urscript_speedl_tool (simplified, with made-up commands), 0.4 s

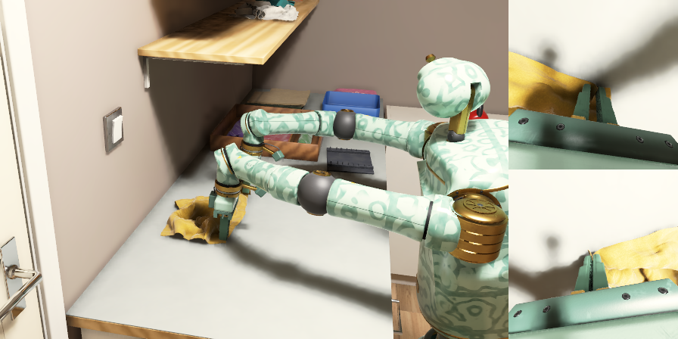R -3 708 1512, -11 99 3, -18 1 -98, 2. L -59 726 1265, -7 100 1, -13 0 -99, 12. Base. Camera 740, 1 39 92, 100 -3 0

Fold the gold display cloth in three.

right: speedl(in_tool([0.000, 0.000, 0.000, 0.00, 0.00, 0.00]), a=5)
right: rq_move(248)
left: speedl(in_tool([0.001, -0.005, -0.003, 0.00, 0.00, 0.00]), a=5)
left: rq_move(235)
set_base([0.000, 0.000, 0.000])
